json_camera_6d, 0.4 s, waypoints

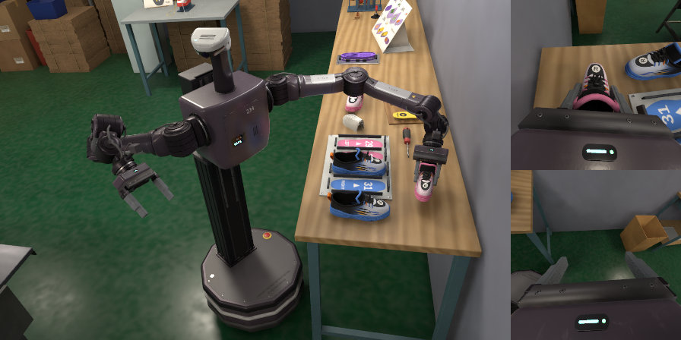R -278 96 1146, 67 74 -4, -41 33 -85, 110. L 602 37 1438, -24 96 -15, -90 -17 39, 53. Base. Camera 1061, -12 -79 -60
{"right": {"position": [-0.278, 0.096, 1.146], "rotation": [0.619, -0.585, -0.523, -0.412, 0.325, -0.851], "gripper": 0.110}, "left": {"position": [0.602, 0.037, 1.438], "rotation": [-0.351, -0.227, -0.909, -0.904, -0.171, 0.391], "gripper": 0.053}, "base": [0.000, 0.000, 0.000]}

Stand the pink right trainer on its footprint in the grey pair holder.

{"right": {"position": [-0.289, 0.020, 1.087], "rotation": [0.619, -0.586, -0.523, -0.413, 0.324, -0.851], "gripper": 0.110}, "left": {"position": [0.590, -0.039, 1.380], "rotation": [-0.351, -0.227, -0.908, -0.904, -0.170, 0.392], "gripper": 0.041}, "base": [0.000, 0.000, 0.000]}
